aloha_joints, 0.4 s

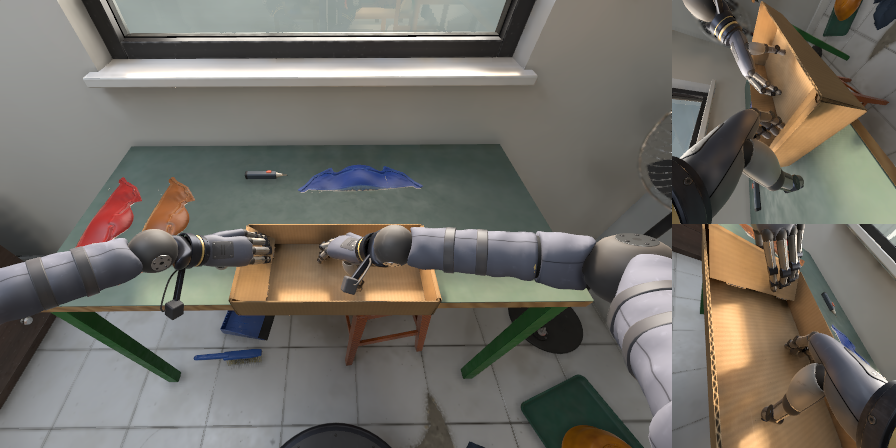R joints 64 31 -97 98 42 -40 35, 499 -11 796, 2 2 -100, 65 76 3, 96, tips 16 -10 123, 21 106 124, 4 104 125, -13 107 122, -28 104 102. L joints 55 62 -85 106 69 -23 -47, 515 209 829, 51 5 -86, -12 99 -1, 80, tips 15 0 124, 22 -97 125, 4 -93 126, -13 -94 121, -28 -95 107. Torso joints 714. Base. Head 0 50. Camera 123 0 1421, 64 0 -76, 0 -100 0
[0.953, 1.079, -1.479, 1.855, 1.196, -0.405, -0.822, 0.83, 0.015, 0.000, 0.124, 0.022, -0.097, 0.125, 0.004, -0.093, 0.126, -0.013, -0.094, 0.121, -0.028, -0.095, 0.107, 1.111, 0.542, -1.692, 1.704, 0.727, -0.690, 0.617, 1.00, 0.016, -0.010, 0.123, 0.021, 0.106, 0.124, 0.004, 0.104, 0.125, -0.013, 0.107, 0.122, -0.028, 0.104, 0.102, 0.714, 0.000, 0.000, 0.000, -0.002, 0.874]

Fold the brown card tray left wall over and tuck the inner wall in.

[0.965, 1.047, -1.538, 1.755, 1.382, -0.306, -1.129, 0.80, 0.015, 0.000, 0.124, 0.021, -0.090, 0.126, 0.004, -0.094, 0.125, -0.014, -0.095, 0.121, -0.028, -0.096, 0.107, 1.105, 0.530, -1.710, 1.674, 0.753, -0.681, 0.596, 1.00, 0.017, -0.008, 0.123, 0.021, 0.107, 0.124, 0.005, 0.106, 0.126, -0.013, 0.106, 0.121, -0.028, 0.105, 0.102, 0.713, 0.000, 0.000, 0.000, -0.003, 0.874]
